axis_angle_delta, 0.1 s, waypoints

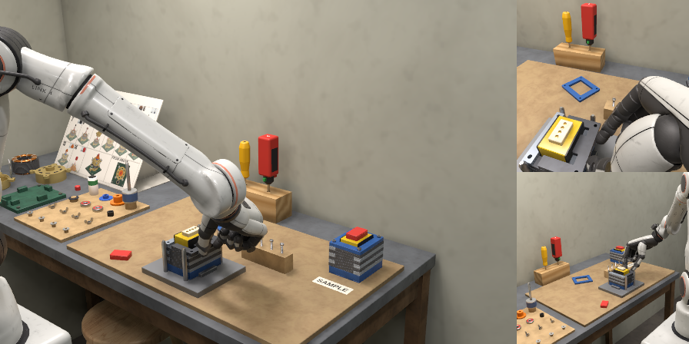R 493 -191 898, 2 53 -85, 100 -4 0, 8, tips 21 45 176, 22 88 178, 9 62 106, -14 57 94, -30 55 85. Base. Camera -407 -1050 1496, 73 59 -33, 62 -78 -2

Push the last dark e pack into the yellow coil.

position: 0.1 0.8 0.0; rotation: 0.41 -0.90 -0.13 0.1; gripper: 0.8; thumb: 0.0 0.0 0.0; index: -0.1 0.0 0.0; middle: 0.0 0.0 -0.1; ring: 0.0 0.1 -0.1; little: 0.0 0.0 0.0
base: 0.0 0.0 0.0
